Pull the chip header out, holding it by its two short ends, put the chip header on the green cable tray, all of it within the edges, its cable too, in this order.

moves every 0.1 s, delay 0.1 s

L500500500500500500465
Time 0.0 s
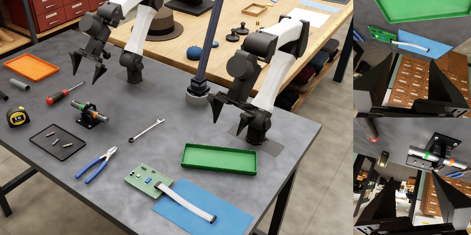C537 R414680537460576449591529472075 L536668455459582461575506435075

L498501499500502499500
L494502497500506498500
L486503494500513496500
L477505490500522494500
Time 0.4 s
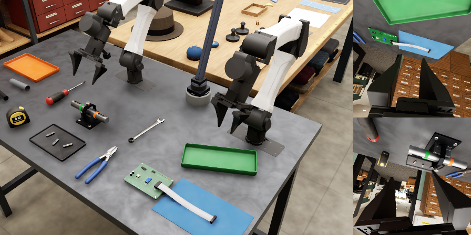C537 R414680537460576449591529472075 L535670454459584464572505431040

L469508486500530493500
L465512484500535492500
L462515483500538493500
L460516483500539494500
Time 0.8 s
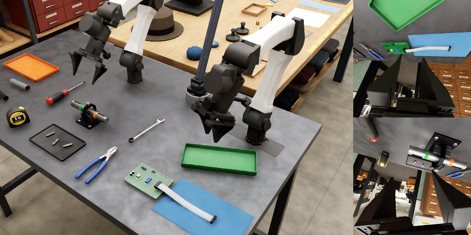C537 R414680537460576449591529472075 L523674449457588482538500407040

L459518482501540496500
L458521482501540498500
L460523482502538500500
L461525484502536501500
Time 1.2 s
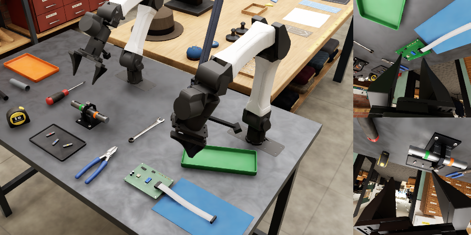C537 R414680537460576449591529472075 L507681442457590506484499401040

L465527485502531502500
L469529488502525502500
L474527489502517502500
L478524491501511501500
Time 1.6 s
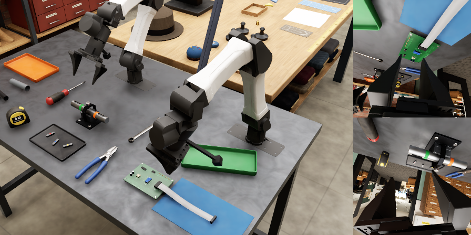C537 R414680537460576449591529472075 L493691435460588524447500415040

L484518493501506501500
L488512496
L492507497500502501500
hold
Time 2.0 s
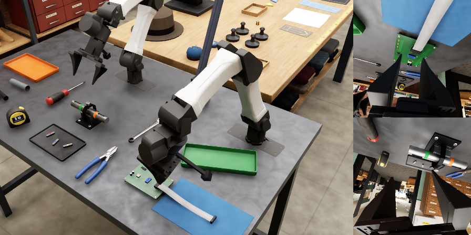C537 R414680537460576449591529472075 L488697433461588528441500419040

L497502500500501500500
hold
hold
L497502500500502501500
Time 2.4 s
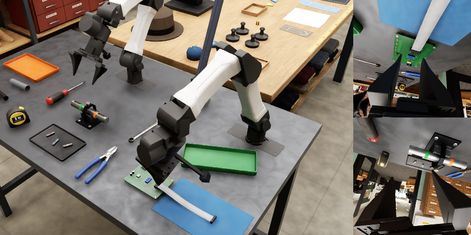C537 R414680537460576449591529472075 L488698433462588528440500420040

L495505501499504502500
L492509501498505502500
L490513502498507503500
L492515503498506502500
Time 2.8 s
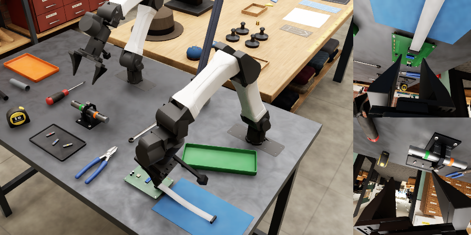C537 R414680537460576449591529472075 L485700433461588528436497423040

L496514503499504501500
L498512502
L499510501
L499508501
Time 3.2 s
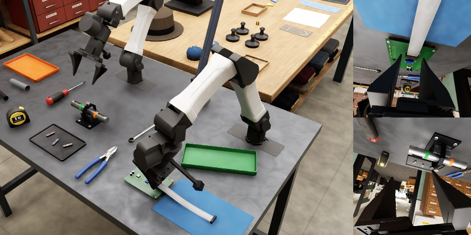C537 R414680537460576449591529472075 L484704434461587529433495426040

hold
hold
L500503501500501500475
hold
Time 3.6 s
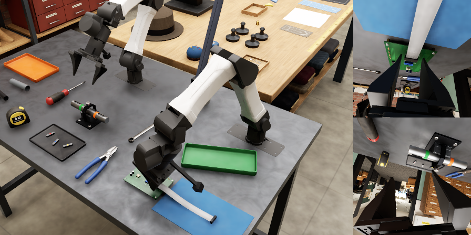C537 R414680537460576449591529472075 L484705433461587529433494426040

L499503503
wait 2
L497498499499500502500
L494490498498500503500
L491484498497501505500
L490477495496501506500
L488472494495501507500
L487467493495500509500
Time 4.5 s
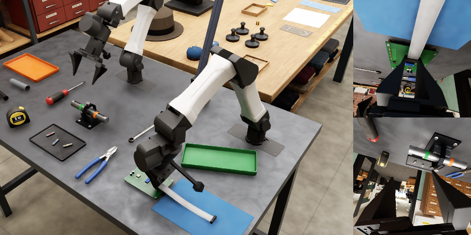C537 R414680537460576449591529472075 L484704434461587529433495426024

L485462492495500510500
L483458493494501511500
L483454491494501512500
L482450490493501514500
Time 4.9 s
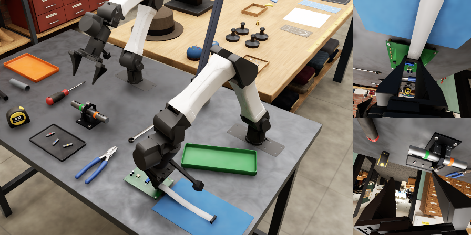C537 R414680537460576449591529472075 L484704434462588528433494426024

L482456492
hold
L498499501
hold
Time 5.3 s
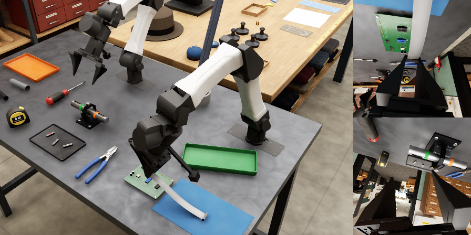C537 R414680537460576449591529472075 L479690430451584522434481427024

hold
L502500503
L504498504501499500500
L508492505501497500500
L513484507501496500500
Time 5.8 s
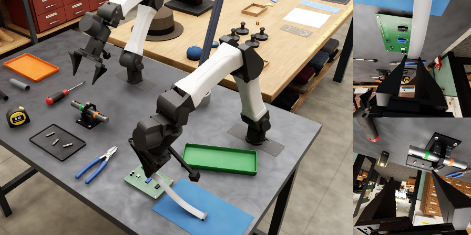C537 R414680537460576449591529472075 L480690431451585522434481427024

L517474508500495500500
L524467509500493499500
L530463511500490499500
L535462514501489498500
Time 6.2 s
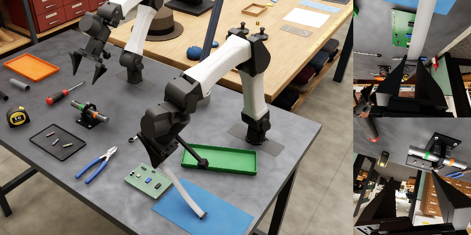C537 R414680537460576449591529472075 L486681434451585519439482423024

L538462516501488497500
L540464516501488497500
L541467516501487498500
L543472517500486498500
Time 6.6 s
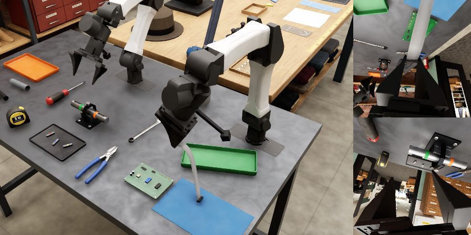C537 R414680537460576449591529472075 L500667439451586512451485414024

L545479518500486498500
L547486519501485497500
L547493519501485497500
L545500519501486497500
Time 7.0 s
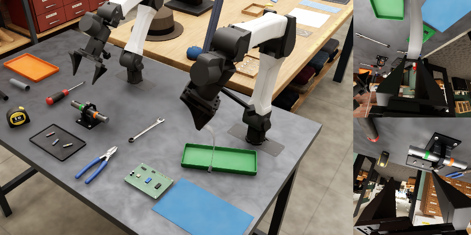C537 R414680537460576449591529472075 L517658446451587503469486406024

L543504519501487497500
L538505516501488498500
L531505513501490498500
L526505510501492498500
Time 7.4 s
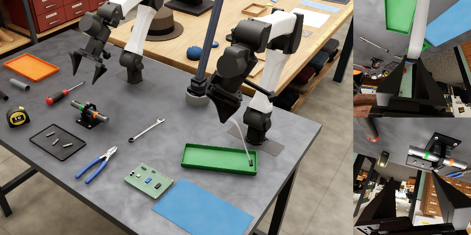C537 R414680537460576449591529472075 L533658453454589495486487402024

L519504508501494499500
L513503505500496499500
L508502503
hold
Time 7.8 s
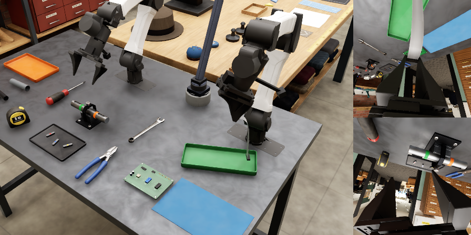C537 R414680537460576449591529472075 L541659456456590492494488401024

hold
L501501502
hold
hold
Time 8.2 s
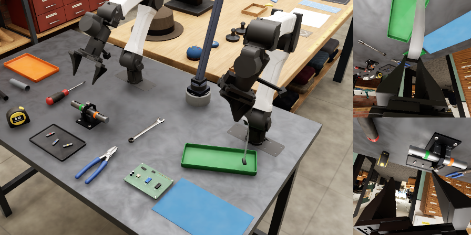C537 R414680537460576449591529472075 L542660456457590492494488401024

hold
hold
hold
hold
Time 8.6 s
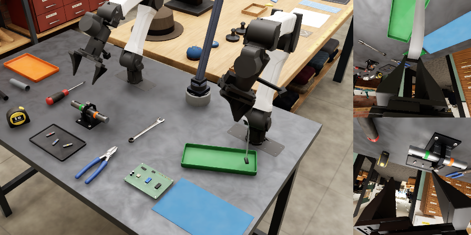C537 R414680537460576449591529472075 L542660456456590492494488401024

hold
hold
hold
hold
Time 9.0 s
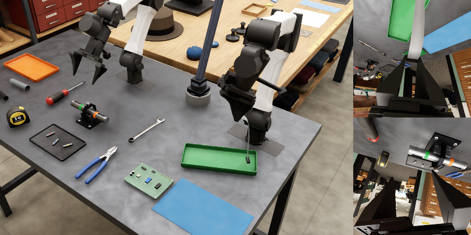C537 R414680537460576449591529472075 L542660456456590492494488401024

hold
hold
hold
hold
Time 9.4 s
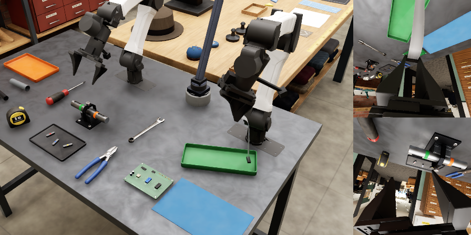C537 R414680537460576449591529472075 L542660456456590492494488401024

L501505503501501500500
L500510505501503500500
L495517508502506500500
L490522509502507500500
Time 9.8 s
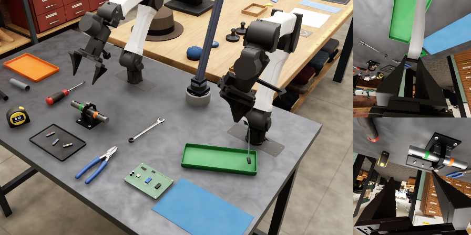C537 R414680537460576449591529472075 L542662457456590493493489401024

L480527509502508501500
L472529508502507502500
L467531508502505503500
L467533509503504502500
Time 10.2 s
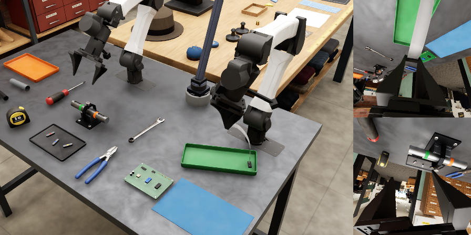C537 R414680537460576449591529472075 L535671460455589500483492402024

L469534508503504501500
L470535508502504501500
L472536508502503501500
L475535508
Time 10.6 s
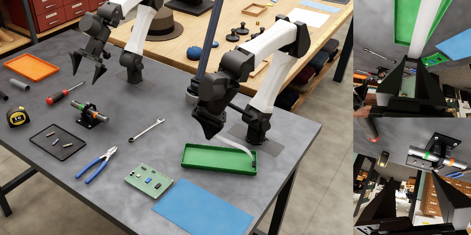C537 R414680537460576449591529472075 L522684463452588506477494403024

L479533506501501500500
L483530505
L489523503
L493516502
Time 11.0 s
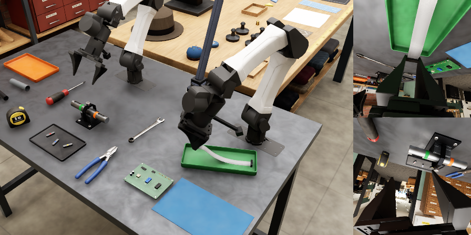C537 R414680537460576449591529472075 L513697466452587508475495403024

hold
L499504501
hold
L500502500
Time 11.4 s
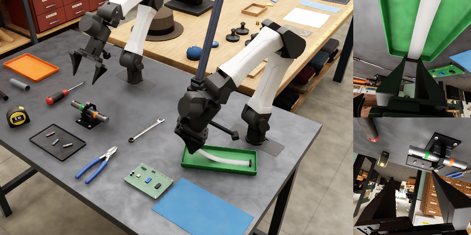C537 R414680537460576449591529472075 L511701466452587508475496403024

hold
L499505500
L498508501
L498511501
L498512501500500500500
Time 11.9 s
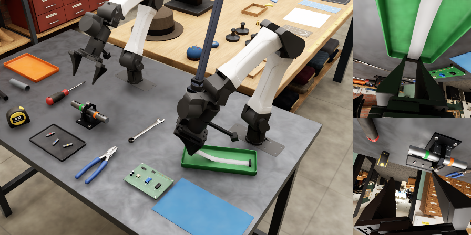C537 R414680537460576449591529472075 L510702467452587509475496403024

L497512500
L498510500
L499506500
hold
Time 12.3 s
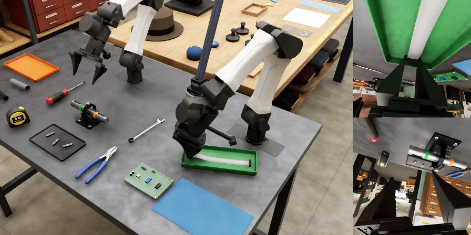C537 R414680537460576449591529472075 L509706467452587509475496403024

hold
L500501501500500500521
L500499501
hold
L500498500
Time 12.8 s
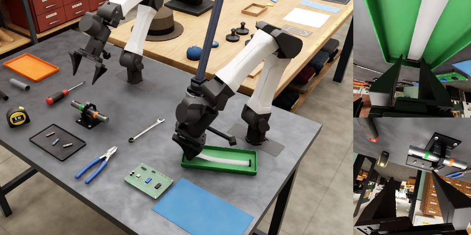C537 R414680537460576449591529472075 L509706467452587509475496403045

L499492500
L500484501
L505471502
L512462506
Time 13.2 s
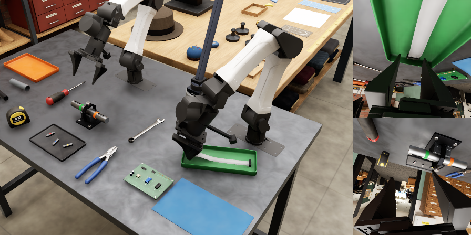C537 R414680537460576449591529472075 L510704467452587509475496403045

L520454510
L524453511
L523460509
L518471507
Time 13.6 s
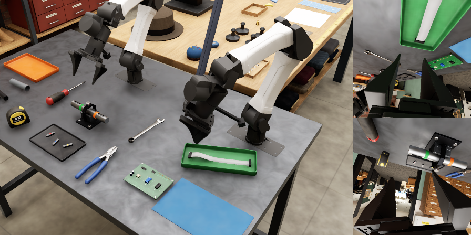C537 R414680537460576449591529472075 L516687470451587508475495403045

L511483505
L505492502
hold
hold
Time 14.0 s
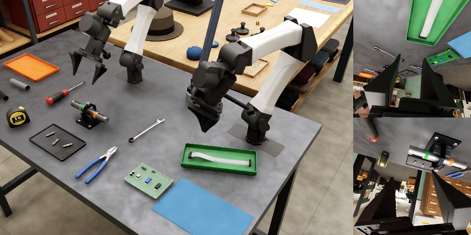C537 R414680537460576449591529472075 L521680471452587509475496403045

hold
hold
hold
hold
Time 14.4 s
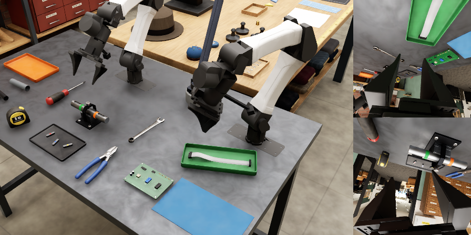C537 R414680537460576449591529472075 L521680471452587509475496403045

hold
hold
hold
hold
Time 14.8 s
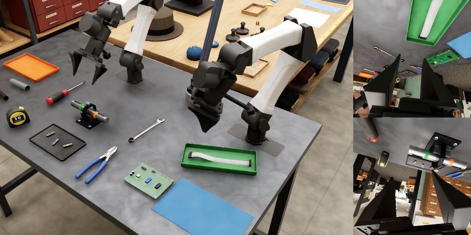C537 R414680537460576449591529472075 L521680471452587509475496403045

done
